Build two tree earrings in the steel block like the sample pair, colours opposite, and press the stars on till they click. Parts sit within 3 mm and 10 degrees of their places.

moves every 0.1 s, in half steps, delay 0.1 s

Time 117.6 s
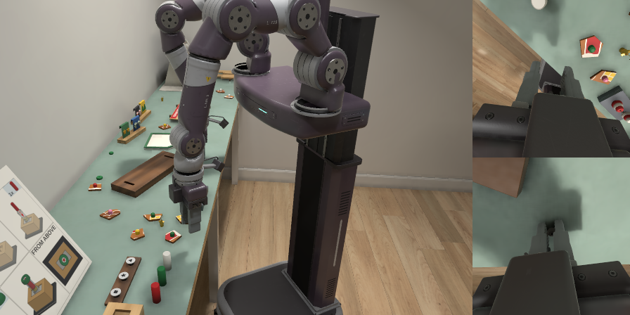C527 R468669573500600500490500600012e450545572 L475650447500600500448500585032e499529460

R502496500
R502478498500498500500
R500460490500492500500
R501452462500476500500
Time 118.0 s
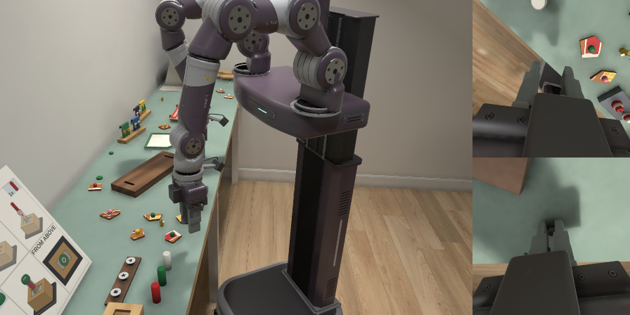C527 R468666573500600500489500599012e451543571 L475650447500600500448500585032e499529460

R502452430500458500500
R504456400500442500500
R504464384498436500500
R505470374498440498500
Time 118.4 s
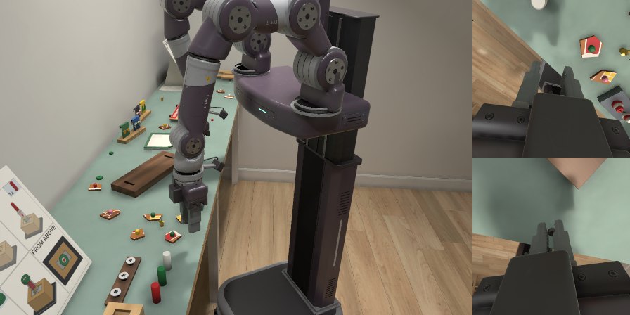C527 R469656555499600501455499589012e458531554 L475650447500600500448500585032e498529460

R503476372498446498500
R503480370496452498500e553482426
R503484370496458500500
R503490370498464500500
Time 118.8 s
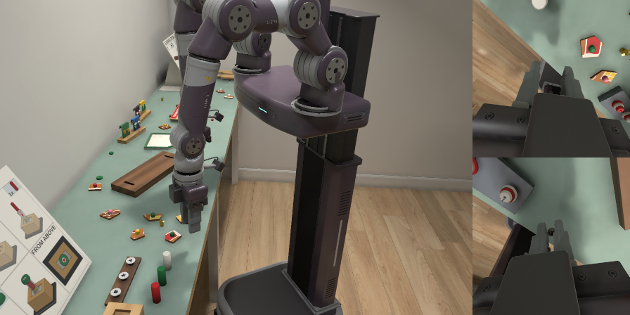C527 R470651530500600500427500568012e473525533 L475650447500600500448500585032e498528460

R502494374500470500500
R506500392498478500500
R505504412498484500500e515520459 Le502500500
R504512446498490500500
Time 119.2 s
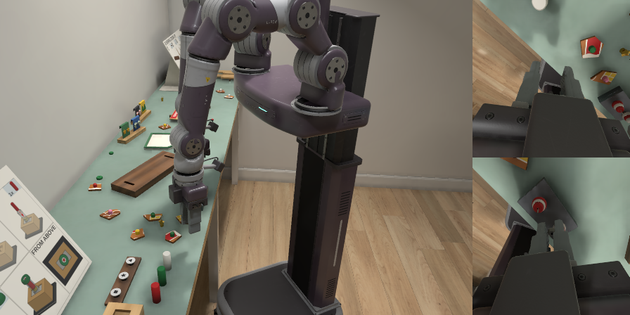C527 R470650501500600501413499549012e481526522 L475650447500600500448500585032e498528460

R501518472498494500500
R500512490
R500502498
hold
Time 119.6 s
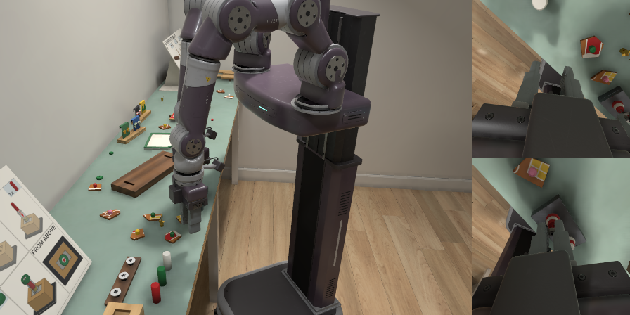C527 R471652495500600500411500546012e482530517 L475650447500600500448500585032e498529460

hold
hold
hold
R500498504
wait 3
R502500504
R502502504
